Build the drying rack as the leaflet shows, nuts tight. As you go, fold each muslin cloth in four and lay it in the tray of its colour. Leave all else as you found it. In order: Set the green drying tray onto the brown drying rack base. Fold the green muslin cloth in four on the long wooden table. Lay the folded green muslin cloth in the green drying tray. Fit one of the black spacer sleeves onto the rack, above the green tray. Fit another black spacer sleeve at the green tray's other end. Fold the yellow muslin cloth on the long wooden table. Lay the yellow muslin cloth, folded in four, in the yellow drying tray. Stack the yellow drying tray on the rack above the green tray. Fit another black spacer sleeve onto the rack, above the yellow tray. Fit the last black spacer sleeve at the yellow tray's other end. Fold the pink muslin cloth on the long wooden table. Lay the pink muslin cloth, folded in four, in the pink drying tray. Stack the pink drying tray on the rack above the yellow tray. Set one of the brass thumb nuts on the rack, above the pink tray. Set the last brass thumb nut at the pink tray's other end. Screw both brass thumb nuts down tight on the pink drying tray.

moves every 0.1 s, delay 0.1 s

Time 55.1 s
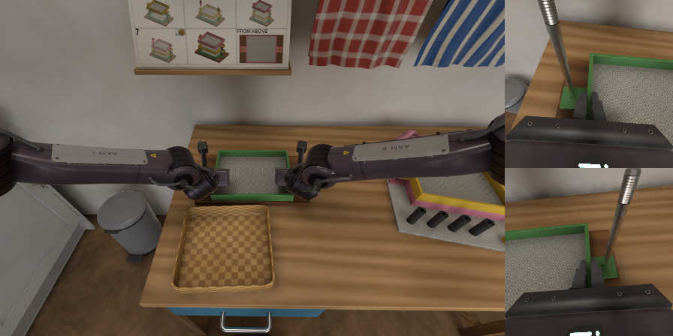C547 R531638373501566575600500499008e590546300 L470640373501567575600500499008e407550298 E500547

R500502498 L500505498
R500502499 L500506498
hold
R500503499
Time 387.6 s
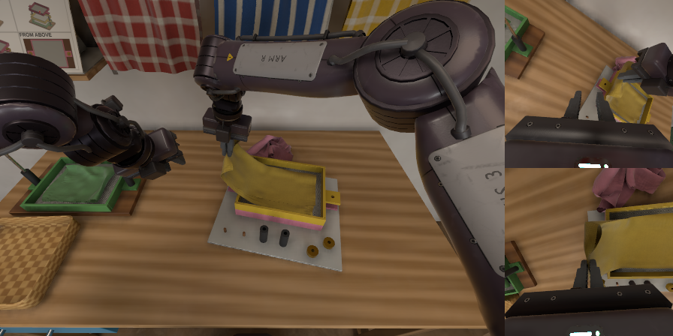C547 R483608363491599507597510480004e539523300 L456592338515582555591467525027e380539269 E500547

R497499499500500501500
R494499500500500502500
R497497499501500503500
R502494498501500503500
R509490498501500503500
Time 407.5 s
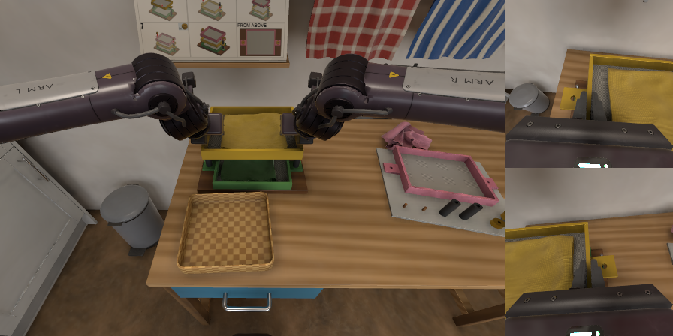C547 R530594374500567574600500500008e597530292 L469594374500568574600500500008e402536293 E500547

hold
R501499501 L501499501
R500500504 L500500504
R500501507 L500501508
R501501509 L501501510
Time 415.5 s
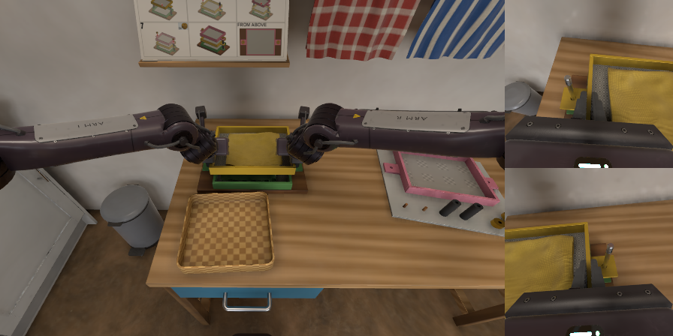C547 R531620383501567574600500499008e592542298 L470620384500568574600500500008e406549297 E500547

R500501499 L500501498
hold
R501499499
hold
hold
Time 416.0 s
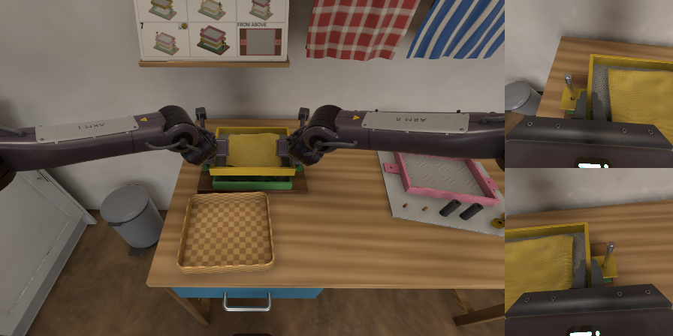C547 R531621383501567574600500499008e592542298 L470621384500568574600500500008e406549297 E500547

hold
hold
hold
R501499498
hold
L500499499
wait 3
R500500499 L499500499e503499502
Le503499502
hold
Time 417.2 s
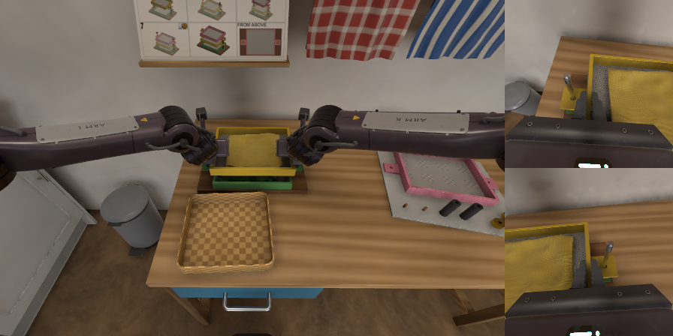C547 R531621383501567574600500499008e592542298 L470621384500568574600500500008e406549297 E500547

hold
R501500499 L500500499
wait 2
R501501499500500500510 L500501499500500500510
R501501499500500500507 L500501499500500500507
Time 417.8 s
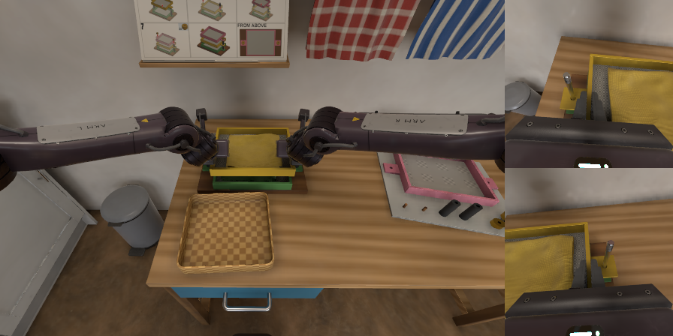C547 R531621383501567574600500499008e592542299 L470621384500567574600500500008e406549297 E500547

hold
hold
R499498499
hold
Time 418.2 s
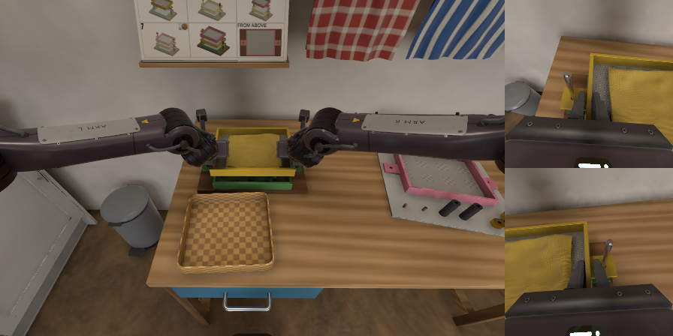C547 R531622384501567574600500499018e592543298 L470622384500568574600500500015e406549297 E500547

hold
hold
hold
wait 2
R500495496 L500495496
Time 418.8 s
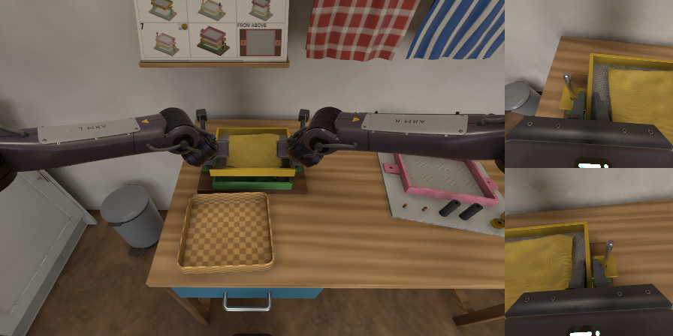C547 R531622383501567574600500499015e592543298 L470622384500568574600500500015e406549297 E500547

R500490493 L500490493
R500485490 L500485490
R500483487 L500482487
R500481484 L499480484
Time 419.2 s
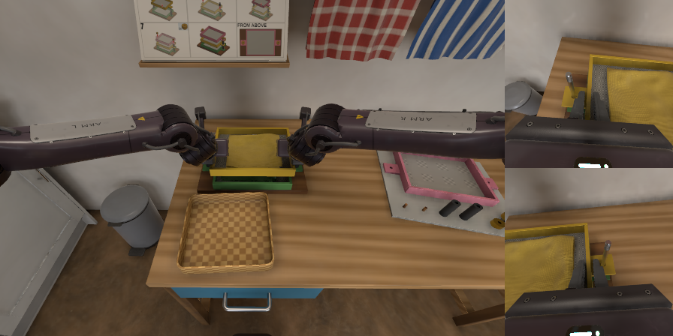C547 R531619382501567574600500499015e594541297 L470619382500568574600500500015e405548296 E500547

R500479482 L500479482
R500480481 L500480482
R503482481500500500503 L502482481500500500503
R508489481500502500500 L507489480499502500500e500493499
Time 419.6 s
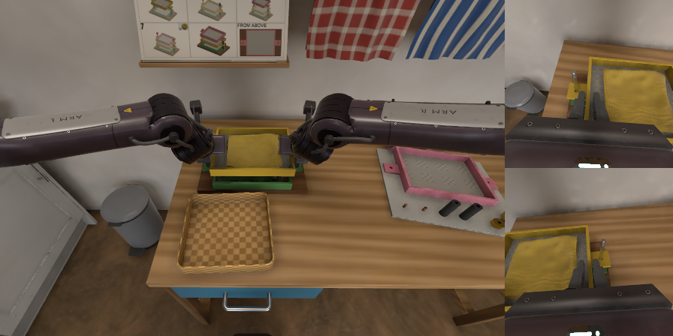C547 R531610374500567574600500499015e597537295 L470610374500567574600500500015e402544294 E500547

R514495482499504500505 L512494480499504500505e503494502
R518500481498504500500 L516499480499504501500
R521501481499505500508 L518501479499504500503
R522502481499505500500e510498491 L519502479499505500500
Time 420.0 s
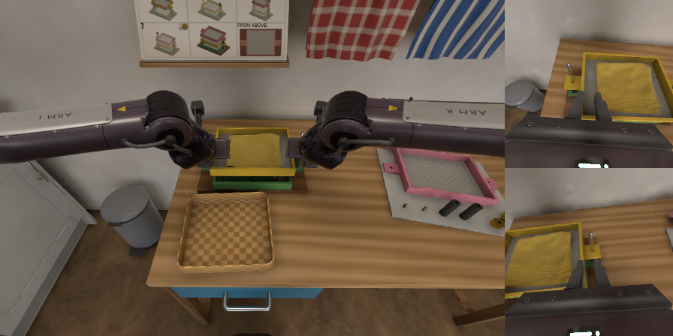C547 R536607366503568573600500495020e602536291 L474607366503568573600500495020e402542294 E500547

R521502481499505500503 L517502479499505500503
R520501481499505500500 L517502479499505500500
R520502481499505500503 L518502479499505500503
R520502481499504500500 L518502479499505500500
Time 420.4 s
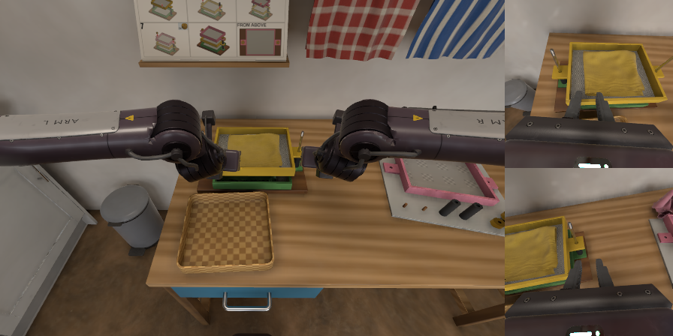C547 R546608358509569572599500488026e607535286 L482608357509569572599500488026e404542296 E500547

R520502481498504499500 L517502479499504500500
R519502482499505500500 L516502480499504500500
R517502484499504500503 L514501482499504500503
R513501488499503500500 L511501485499503500500
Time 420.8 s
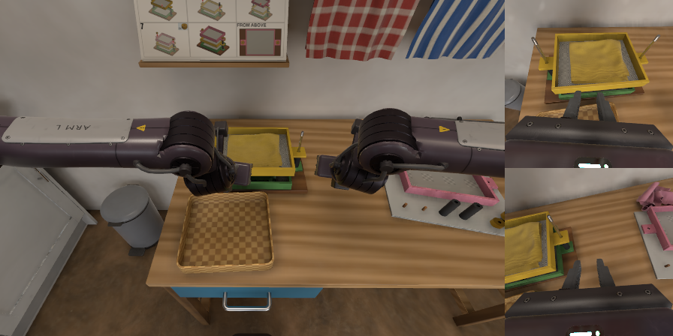C547 R554609350513570570598500481029e613537281 L490609349514570570598500481029e408542298 E500547

R509500491499502500500 L508501489499502500500
R504500495 L504500494
R501499497500501499500
hold
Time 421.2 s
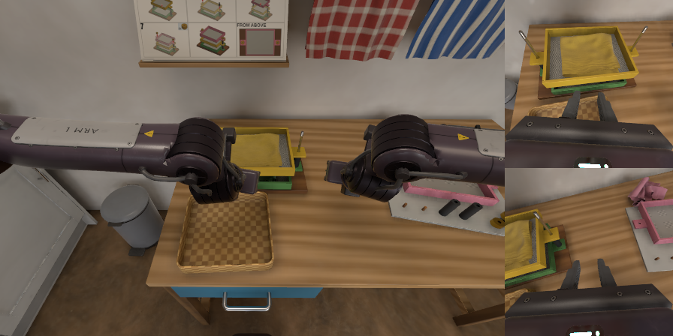C547 R559609347515571569598500478032e615538277 L494609344516571568597500478032e410542300 E500547

hold
hold
hold
B500498500
B499494500
